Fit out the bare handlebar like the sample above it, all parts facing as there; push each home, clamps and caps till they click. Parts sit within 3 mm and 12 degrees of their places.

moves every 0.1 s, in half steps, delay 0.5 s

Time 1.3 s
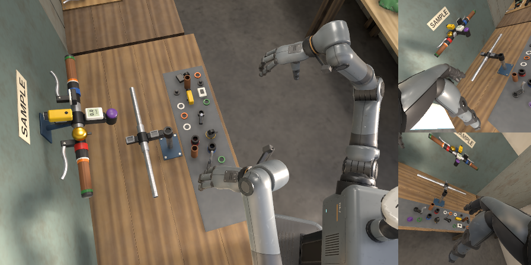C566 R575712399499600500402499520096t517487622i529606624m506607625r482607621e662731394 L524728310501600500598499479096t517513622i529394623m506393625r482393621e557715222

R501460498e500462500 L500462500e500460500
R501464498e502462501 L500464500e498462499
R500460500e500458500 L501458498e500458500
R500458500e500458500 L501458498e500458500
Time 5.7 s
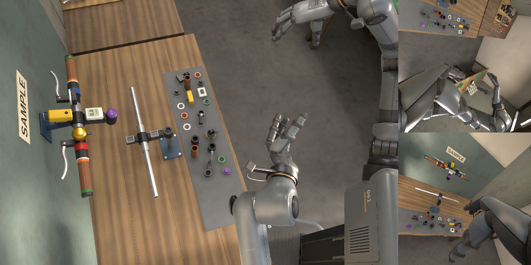C566 R575669399500600500402499520096t517487622i529606624m506607625r482607621e662686394 L558656327540460582497410457096t517513622i529394623m506393625r482393621e550700205

L416514436512518350500
L421536441512522350500
L427554447515524352500
L427570454515518357500
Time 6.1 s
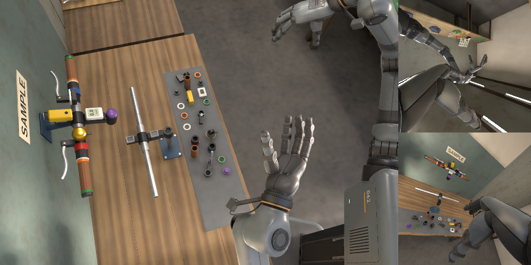C566 R575669399499600500402499520096t517487622i529606624m506607625r482607621e662687394 L544643314478439576422464449096t517513622i529394623m506393625r482393621e552712196

L430582465507500378500
L436582475495482412500e520514477
L446586478482472435500e514502480
L457590475476470445500e511500485
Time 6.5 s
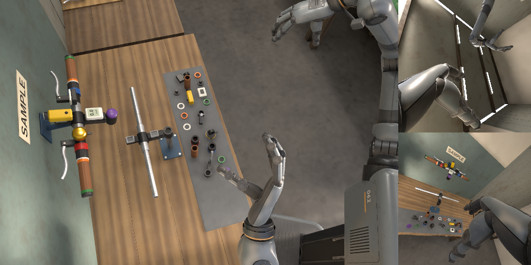C566 R575669399500600501402499520096t517487622i529606624m506607625r482607621e662686394 L525650300442484580431563463096t517513622i529394623m506393625r482393621e557723188

L468594471474470448500e510500487
L480596466472472452500e511492481
L489602462471474454500e512492479
L495630456467476453500e517508482
